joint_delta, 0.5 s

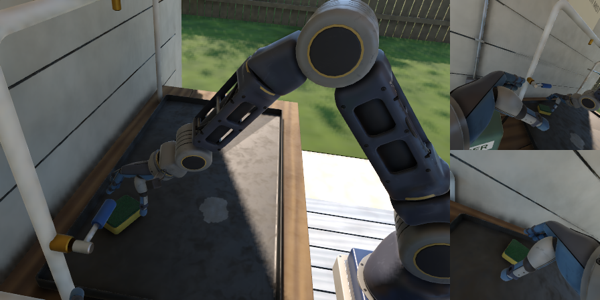R joints 10 34 -3 112 -30 -16 49, 782 -216 119, 25 24 -94, 91 -40 14, 81, tips 13 -10 103, 17 86 105, 3 90 105, -11 90 102. L joints 33 20 8 128 96 74 -74, 634 113 292, 4 -96 -28, -99 0 -15, 81, tips 13 10 103, 18 -89 104, 3 -89 105, -11 -90 102. Torso joints 564. Camera 522 280 635, 8 -82 -57, -99 -15 7

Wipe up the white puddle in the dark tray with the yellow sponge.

R321388389675662454416500t500499500i500503499m500500500r500500500
